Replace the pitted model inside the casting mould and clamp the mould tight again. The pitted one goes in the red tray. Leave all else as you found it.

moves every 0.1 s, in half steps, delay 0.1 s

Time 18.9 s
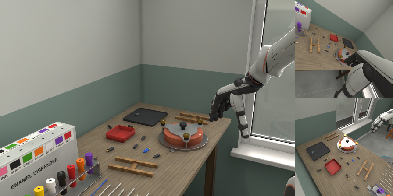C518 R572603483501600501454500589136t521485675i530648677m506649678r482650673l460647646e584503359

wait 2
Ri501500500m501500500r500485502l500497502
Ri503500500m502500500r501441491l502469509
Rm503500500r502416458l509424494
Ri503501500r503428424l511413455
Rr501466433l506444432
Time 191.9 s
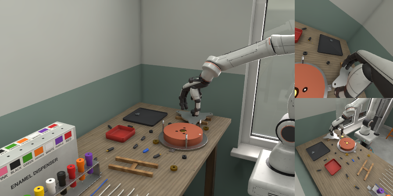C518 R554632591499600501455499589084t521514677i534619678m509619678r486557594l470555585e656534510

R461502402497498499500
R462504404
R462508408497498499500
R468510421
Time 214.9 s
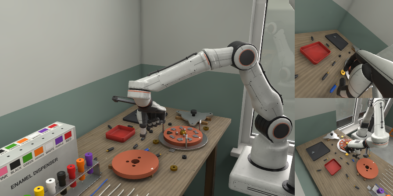C518 R499638540501600504536496593014t524541655i525591657m508562605r486557594l470556585e590546518

R540500541502524499500t500497500
R539504539502524499500t501502498i501495498m500500498r500500499l500500499
R541506538501524497500t500501500i500499500m501500500r500499500l501500500
R539504539501524497500t500505499i500496499m500500499r500500499l501500499
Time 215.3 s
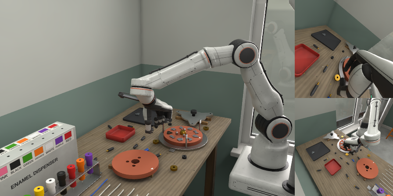C518 R508639549502600504552496585014t524541655i525590656m508562605r486557594l470556585e592545521

R536504537502522499500t500501501i500502501m500500501r500500501l501500500
R533506532502520499500i500501500
R529508529501516497500
R524508525501514497500
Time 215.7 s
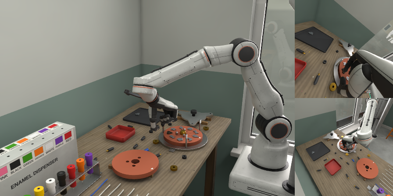C518 R516641557503600504567495574010t525544655i525589656m509561605r486557594l470556584e593544525

R520510518502512499500
R515510514502508499500
R511508510502504499500
R506506506500502500500
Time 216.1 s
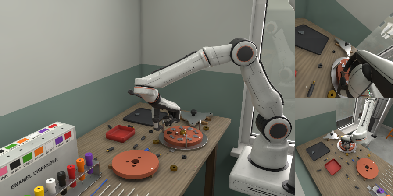C518 R520643561504600504572494569011t525544655i525589656m509561605r486557594l470556584e593544526

R504504502500502500500
R503500501
hold
hold
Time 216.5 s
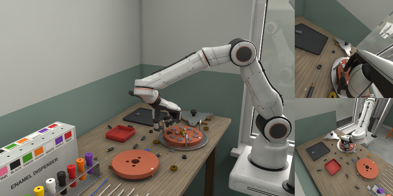C518 R520644562504600504573494568011t525544655i525589656m509561605r486557594l470556584e592544527

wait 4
R503498501
hold
R504496500
hold
R503498501
hold
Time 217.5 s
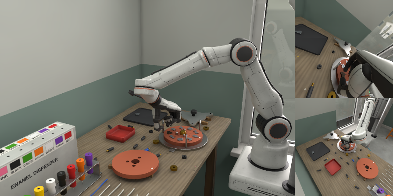C518 R520644562504600504573494568011t525544655i525589656m509561605r486557594l470556584e593544526

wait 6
R520510502
R534524506500498500500
R529534506
R514532504
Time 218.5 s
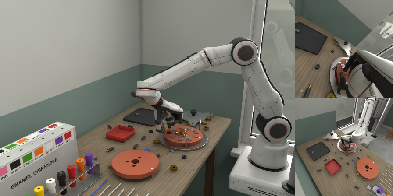C518 R524646562504600504573494568011t525543655i525589656m509561605r486557594l470556584e595543527

R504520500
hold
hold
hold
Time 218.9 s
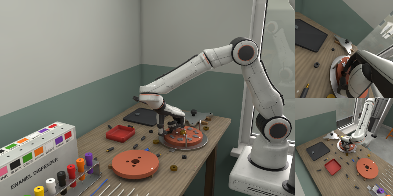C518 R525651562504600504573494569010t525544654i525589656m509561605r486557594l470556584e594543527

R503500501t499499501
R503498501
hold
Rt499499501
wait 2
R503500501t499505500i500496500
Rt500505500
Ri500496500
Rt500499500i500499500
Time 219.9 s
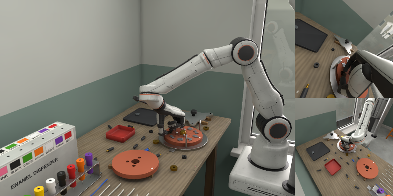C518 R525650562504600504573494568007t524546655i525587657m509561605r486557594l470556584e594543527

Rt501502498i501496498m500500499r500500498l500500499
Rm500500497r500500497l500500498
Rt500504499m500500496r500500496l500500497
R503500501r500501497
Rt500504499l500501498
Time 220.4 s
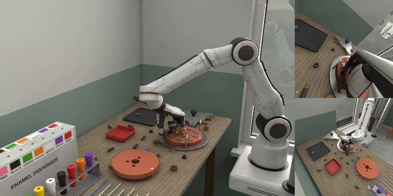C518 R525651562504600504573494568007t524546654i525587656m509561602r486557591l470556582e594543527

Ri500496499m500501498r500501498
hold
Rt501506498i501495498m500501498r500500498l501500498
hold
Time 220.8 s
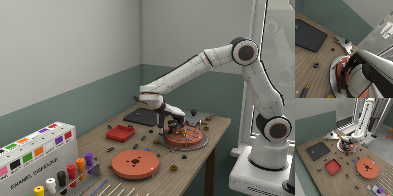C518 R525651562504600504573494569008t524546655i525587656m509562599r486558589l469557580e594543527

Rt501507497i501494497m500500498r500501498l501500498
R503500501
Rt501508497i501492497m500500497r499501498l500501498
R503498501
Rt501510496i501491496m500500498r499501498
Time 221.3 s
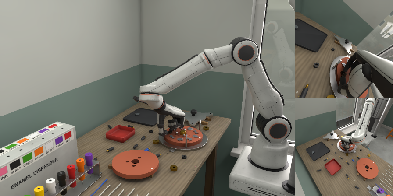C518 R525650562504600504573494569008t524546655i525587656m509563596r486559586l470557578e595543527

hold
Rt501511496i502490496m500500497r500501497l500501498
Rt500508497i501493497m500501496r500501496l500501497
hold
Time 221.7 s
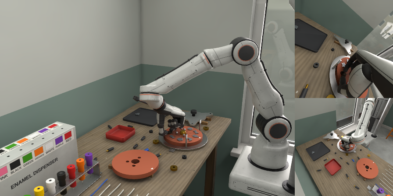C518 R525650562504600504573494569008t524546655i525587657m509563594r486560584l469558576e595543527

Rm500501497r500501497l500501497
Rr500501498
hold
hold
R502498499t501510496i502491496m500500499
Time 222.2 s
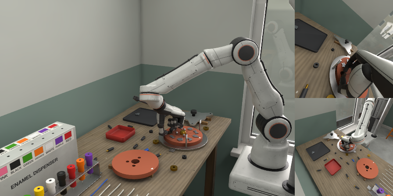C518 R525650562504600504573494568008t524546655i525587657m509564590r486561580l468560572e595543527

Rt501511496i502490496
hold
R501498502
hold
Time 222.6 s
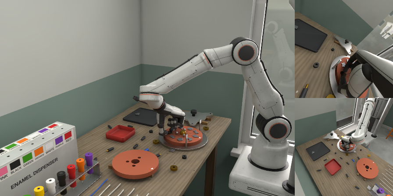C518 R525650562504600504573494568008t524546655i525587657m509564589r486561580l468560572e595543527

R503498501
R503498501
hold
hold
